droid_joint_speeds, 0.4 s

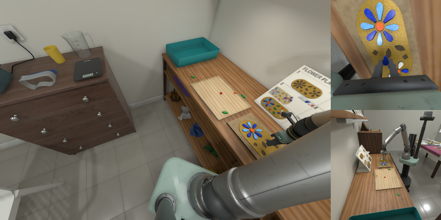R joints 30 18 -9 120 4 42 -72, 371 -263 74, 0 0 -100, 49 -87 0, 18. Torso joints 420. Base. Camera -1 177 640, 52 21 -82, 38 -93 0

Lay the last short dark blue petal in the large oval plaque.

[0.57, 0.16, 0.04, -0.11, 0.03, -0.06, -1.11, 0.87, 0.000, 0.000, 0.000, 0.000]
